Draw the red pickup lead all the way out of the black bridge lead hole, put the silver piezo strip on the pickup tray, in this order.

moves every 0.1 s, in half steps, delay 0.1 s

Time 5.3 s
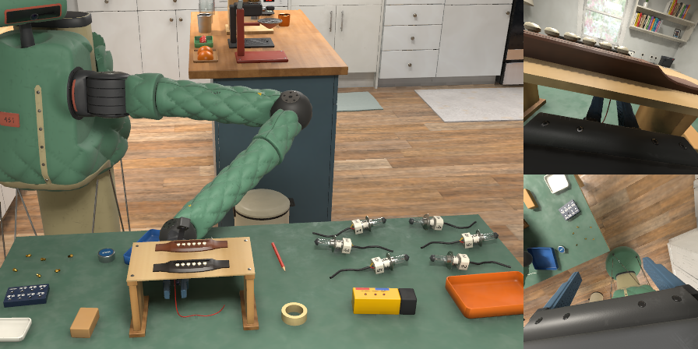C525 R334614583500600500401500510110e211576602 L457689513510503400400500490023e521641663

L499496502
hold
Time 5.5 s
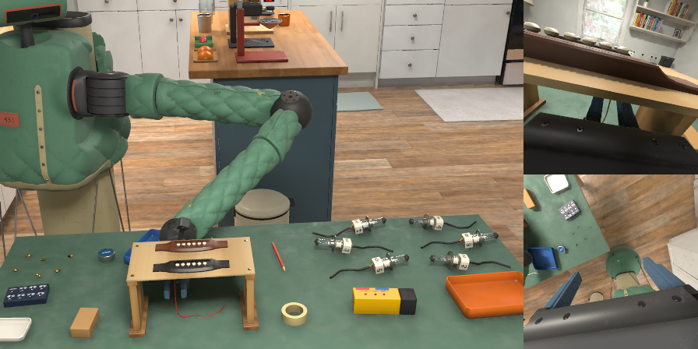C525 R334614583500600500401500510110e211577602 L457689513510503400400500490022e521641663

hold
hold
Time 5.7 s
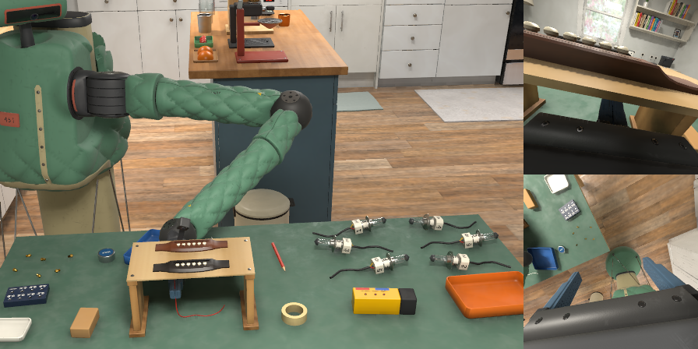C525 R334614583500600500401500510110e211577602 L457689513510503400400500490000e521641663

hold
L497490503
L497484503
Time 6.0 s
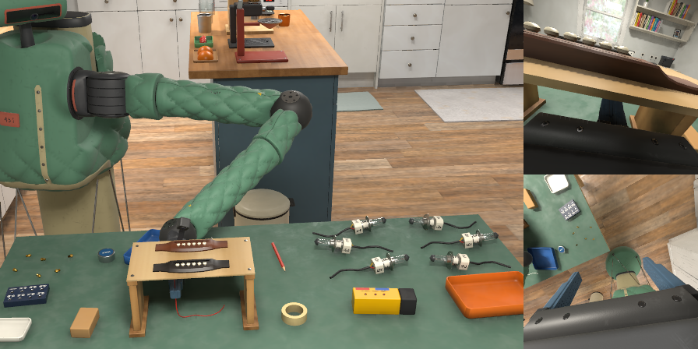C525 R334614583500600500401500510110e211577602 L457689513510503400400500490000e521641663

L500478503497500500500
L500474503
